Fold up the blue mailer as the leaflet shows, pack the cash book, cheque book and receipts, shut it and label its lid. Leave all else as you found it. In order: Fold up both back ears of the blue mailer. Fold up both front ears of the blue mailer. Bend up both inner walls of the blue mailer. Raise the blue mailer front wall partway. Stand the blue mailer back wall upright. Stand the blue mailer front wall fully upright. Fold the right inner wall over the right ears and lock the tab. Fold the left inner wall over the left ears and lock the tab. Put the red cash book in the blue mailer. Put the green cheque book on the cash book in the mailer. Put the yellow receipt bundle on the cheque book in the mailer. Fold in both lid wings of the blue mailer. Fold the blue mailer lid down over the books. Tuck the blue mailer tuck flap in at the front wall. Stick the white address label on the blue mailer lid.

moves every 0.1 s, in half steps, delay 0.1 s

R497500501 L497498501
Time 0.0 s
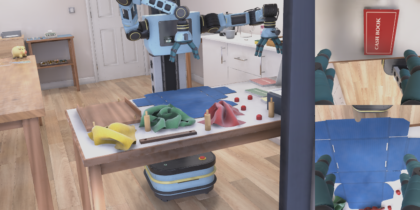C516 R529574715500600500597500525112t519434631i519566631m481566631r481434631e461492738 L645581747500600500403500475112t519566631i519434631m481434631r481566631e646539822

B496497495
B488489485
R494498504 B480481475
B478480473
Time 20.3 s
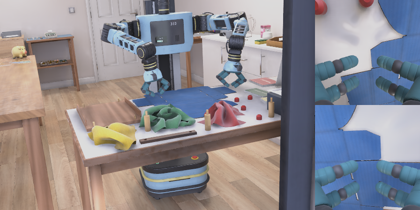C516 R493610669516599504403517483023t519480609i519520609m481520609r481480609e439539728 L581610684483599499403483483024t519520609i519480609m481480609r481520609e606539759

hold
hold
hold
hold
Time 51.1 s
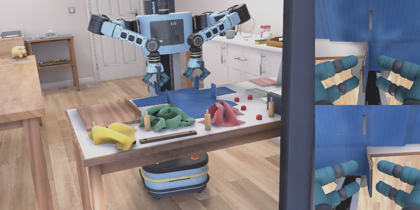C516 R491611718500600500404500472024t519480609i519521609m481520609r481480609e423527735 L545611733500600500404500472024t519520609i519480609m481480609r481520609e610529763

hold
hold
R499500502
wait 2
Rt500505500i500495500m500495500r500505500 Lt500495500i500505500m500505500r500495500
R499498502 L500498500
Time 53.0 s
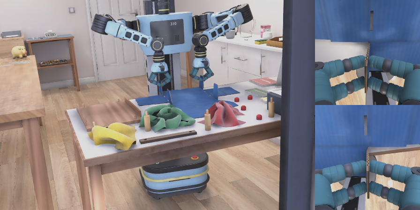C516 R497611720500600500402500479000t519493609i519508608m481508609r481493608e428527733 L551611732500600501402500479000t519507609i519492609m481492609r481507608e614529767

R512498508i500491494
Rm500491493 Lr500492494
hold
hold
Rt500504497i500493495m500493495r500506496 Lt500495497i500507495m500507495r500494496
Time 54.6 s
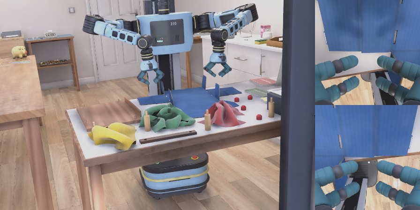C516 R484606709510600502402510483024t519480609i519520609m481520609r481480609e413528740 L574606725491600499402491483024t519520609i519480609m481480609r481520609e626531782

R415522442 L599520474497500512500
R453512469 L555512486
hold
hold
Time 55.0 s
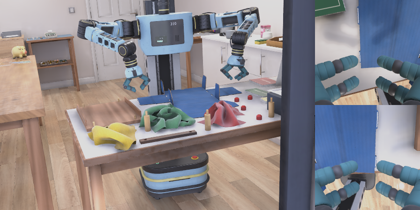C516 R469610698517598503403517483024t519480609i519520609m481520609r481480609e405533746 L592610719483598498403483483024t519520609i519480609m481480609r481520609e630535789

R499500502500500500500
hold
L499498502
hold
R499498502
hold
R500496500
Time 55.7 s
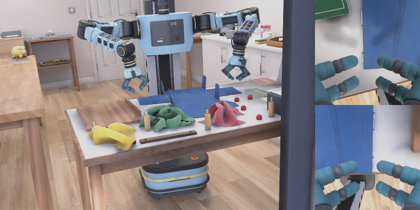C516 R468610698517598503403518483024t519480609i519520609m481520609r481480609e405533746 L592610719483599497403483483024t519520609i519480609m481480609r481520609e630535789

hold
hold
hold
R498536513 L496536513
R499568521 L491568523
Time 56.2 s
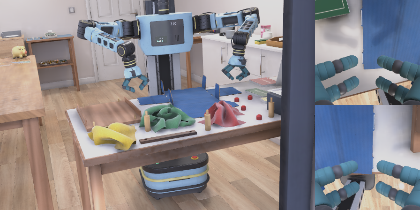C516 R468610698517598503403518483024t519480609i519520609m481520609r481480609e405533746 L592610719483599497403483483024t519520609i519480609m481480609r481520609e630535789

R500574522 L490574522
R504554515 L487554514
R511528510 L486528507
R514512507 L482512500
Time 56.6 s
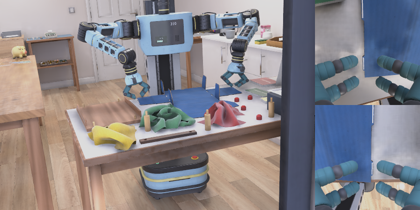C516 R469619700517598503403517483024t519480609i519520609m481520609r481480609e405537745 L591619722483599498403483483024t519520609i519480609m481480609r481520609e630539789

R517504506 L481504498e493494486
R518500504 L481500498
R516500503 L485500499
R512498503 L487500498
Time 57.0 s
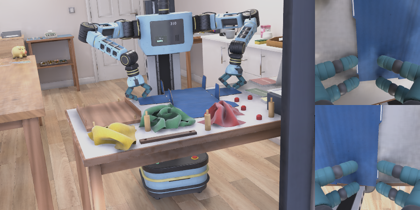C516 R471622701517598503403517483025t519480609i519521609m481520609r481480609e407537743 L588622722483599497403483483025t519520609i519479609m481480609r481520609e630538787

R509494504 L489496499i500502500
R507488503i500496500 L491488500i500504500
R509476504501498498500i500495500 L489476499501500503500m500501499
R512464503500498496500i500493499 L487464500500500504500i500506499m500502499
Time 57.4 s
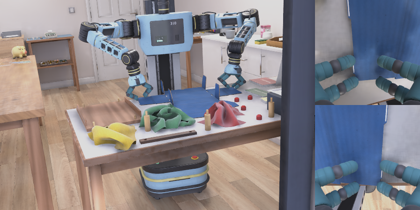C516 R472621701517599503403517483028t519480609i519524610m481522610r481480609e407537743 L587621721484599497403483483028t519520609i519476610m481478610r481520609e629538786

R521450508501500489500i500492498m500497499 L479450499498500510500i500508498m500503498
R531444508502500486500i500490496m500496498 L468444498498500514500i500510497m500504498
R541446511503500479500i500487495m500498499 L458446495497500521500i500513495m500502499
R550452511506498474500i500484494e499494502 L449452491494502526500i500516493
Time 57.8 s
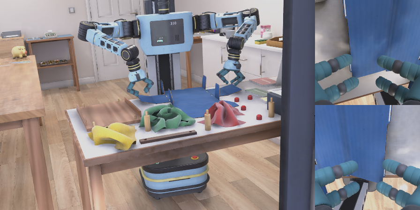C516 R474614701521598503404521484033t519480609i519529613m481520609r481480609e406535745 L585614721480598497404479482033t519520609i519471613m481480609r481520609e630537788

R558464512506498469500i500482492e503498499 L440464491494502531500i500518491
R566480514508496469500i500480490 L432478490495504533500i500520489e498508495
R562502514509496471500i500484493 L434500489498504532500i500517492e496512489
R550512511507498477500i500493499m500503503 L449512491498502523500i500508499m500497503e496508489
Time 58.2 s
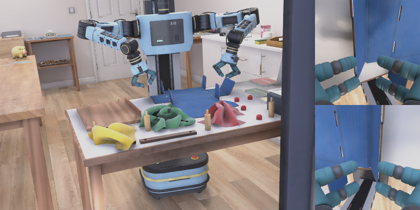C516 R481606703532595504407533484024t519480609i519520606m481519608r481480609e405534745 L579606720469595493407468483025t519520609i519479606m481481608r481520609e630536789

R530526507502500496500i500499502m500506505 L469528496500502504500i500503502m500494505
R512542503497500516500i500502504m500509507 L487544500503502484500i500498504m500492507
R489560499494500531500i500506507m500511509 L509560504507500470500i500494506m500489509
R475574497494500537500i500511509m500515511 L523574507508500464500i500489509m500485511
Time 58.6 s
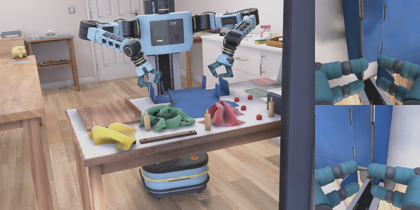C516 R488606704540591506410541484011t519480609i519507601m481512602r481480609e408534743 L571606719460591493410460484011t519520609i519493601m481488602r481520609e629536786

R473580496497500534500i500516511m500520512 L526582506509500467500i500484511m500480513
R502506490502500501500i500522514m500526515 L502506490502500501500t500497500i500480514m500477515r500497500
Ri500528515m500532516 Li500475515m500472517
Ri500534516m500518507 Lt500498500i500471516m500469517
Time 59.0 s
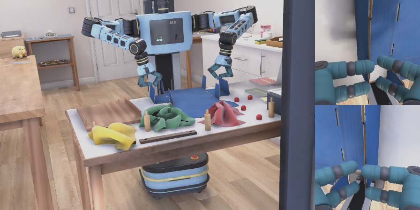C516 R486609704524597503404524483004t519480609i519500597m481511606r481480609e413531740 L573608719477597495404476483004t519520609i519499598m481495600r481520609e626534781

Ri500536515m500498498 Li500471515m500481509
Ri500536513m500491495 L500514496i500469515m500504497
Ri500535512m500492496 Li500469514m500512494
R498524495i500534512 Li500470514m500512494
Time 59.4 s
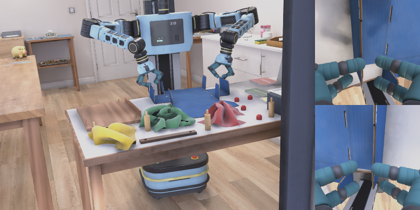C516 R488606703529596502406529483018t519480609i519514603m481525612r481480609e411532741 L572606718472596493406471484013t519518609i519488602m481471615r481518609e628535783

Ri500532512 Li500471514
Rm500497499 Li500472514
Ri500529512 Lm500505498
Ri500528512m500495498
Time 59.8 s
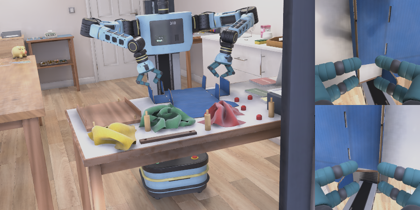C516 R487605703529596501406528483024t519480609i519520604m481523610r481480609e411531741 L572605718472596492406471484017t519518609i519485603m481479611r481517609e628534783

Ri500526513m500494498 Li500473515m500506497
R503528495500502496500i500525513 L500522496497498501500m500506497
R503524495492506494500i500524513m500493497 L500520496487494500500i500474515m500507497
R504520495480510491500i500524513 L500516496476490500500i500474515
R507516495473512492500i500524513e477496520 L498514495470488499500m500507496e520500536
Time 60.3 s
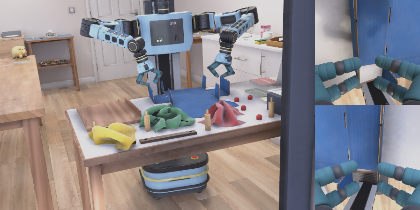C516 R487605703529596498406528483023t519480609i519519604m481522610r481480609e410531742 L572606718473596489405472484017t519518609i519485603m481480610r481517609e628534785

R509516495471512491500i500524514m500494498e482496516 L494514495470488499500i500475514
R514502498473510492500i500497499 L489514495472490498500m500507497
R512498503479506492500i500488493m500498500 L490512498480492499500i500484509m500506498
R508496506i500486492m500500501 L492498503487496500500i500510496
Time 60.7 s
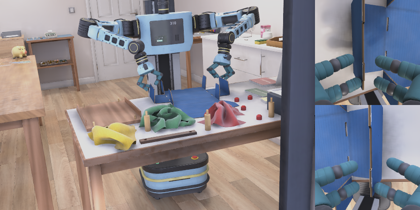C516 R488608702532593481406529484038t519480609i519534617m481517607r481480609e406531745 L572607717477593471406471483033t519518609i519468616m481485607r481517609e631535790

Li500516493m500501501
Rm500501501 Li500514493m500500501
Ri500498499m500501501 Li500508495m500499501
Rm500502501 Lm500498502
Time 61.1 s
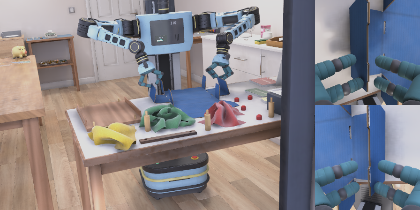C516 R489607702534591476406530484026t519480609i519522610m481517608r481480609e405531745 L571607717477591466406470484025t519518609i519477613m481487607r481517609e631535791

R501504503502500501500m500502501 L497502501502500501500i500502499
R502508505512496503500m500502501 L496508503513504504500m500498502
R505516509522492504500 L496516505523506507500m500498501
R499524506531490506500m500501501 L499526506534510507500m500498501
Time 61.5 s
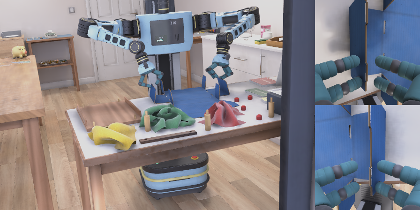C516 R489607702533592478406530484025t519480609i519520609m481519609r481480609e406531745 L571607717476591467406470483019t519518609i519482609m481484609r481517609e631535791

R494532504534488507500 L506534505537512506500m500498501
R480542499531490515500 L516542508535510497500
R471550500525492523500 L524548509530508488500
R476548500515496525500 L523546509520504481500
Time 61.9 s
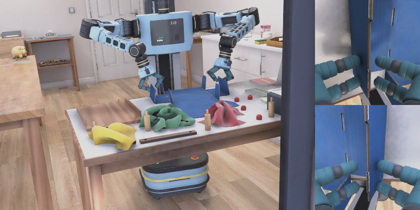C516 R488612703530595496406529483025t519480609i519520609m481520609r481480609e410532741 L572612718472595487406470483019t519518609i519483609m481482609r481517609e628536785

R485538499505498522500 L515538505511502481500
R496522503 L504522502
R505504503m500500499 L493506501502500492500
R511488505498500504500 L487488500501500494500m500501499
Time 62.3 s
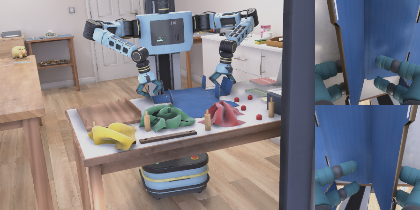C516 R485619703518598503403518483025t519480609i519520609m481521610r481480609e415534738 L575619719481598497403481482019t519518609i519482609m481482610r481517609e626536779

R515474505497500505500m500499499e516478494 L483474499501500494500
R519464507499500506500 L481462498501500494500e487478485
R523456507499500506500i500498499m500498499 L477456498501500494500e485474484
R530450507498500508500 L469450496502500492500e480472477
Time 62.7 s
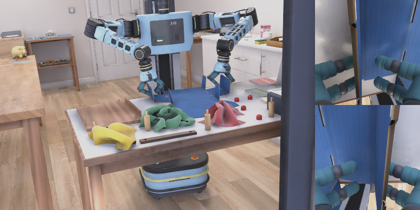C516 R487616703515599502403515483025t519480609i519521609m481521609r481480609e417531737 L573616718485599497403484482020t519518609i519482609m481481610r481517609e624535778

R539446507498500510500 L461446494502500490500i500502499m500502499e471468468
R550446511497500516500m500497499 L448446493502500486500e460464459
R561450511497500521500 L440450491503500479500e447464448
R565460513495500524500i500498499 L436460490503500475500m500503499
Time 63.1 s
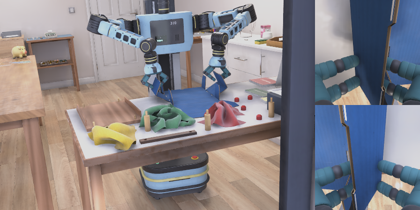C516 R493608704509600501402510483025t519480609i519521609m481521609r481480609e423526735 L567608718490599498402490482020t519518609i519481610m481481610r481517609e620529774

R560472513495500524500 L438470490504500473500
R542484509496500518500m500497499 L456482495i500502499
R523492507i500498500 L474492499i500502499m500502499
Ri500499500
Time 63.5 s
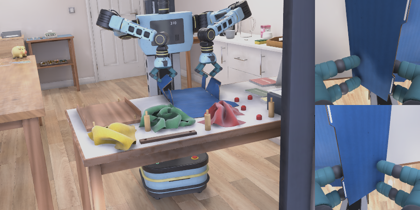C516 R502603706496600499402496483024t519480609i519520609m481520609r481480609e436522732 L558603716504600501402504482019t519518609i519483609m481482609r481517609e610525765

Rm500498499 Li500501500m500502499
Ri500501500
hold
Rt500499501i500502501m500500499r500499500 Lt500501500i500499500m500500499r500501500
